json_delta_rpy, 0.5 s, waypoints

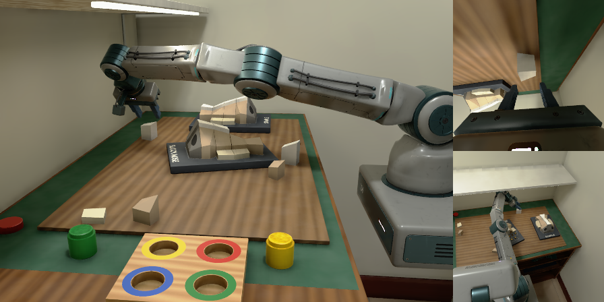R 753 -218 83, -8 -70 -71, 99 -12 0, 46. Base. Camera 409 924 334, 10 -95 -30, -99 -10 0

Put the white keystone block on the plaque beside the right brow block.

{"arm": {"position": {"x": 1.3, "y": 3.5, "z": -33.8}, "rotation": {"roll": 0.1, "pitch": -0.1, "yaw": -0.3}}, "base": {"forward": 0.1, "left": 0.0, "turn_left": 0.0}}
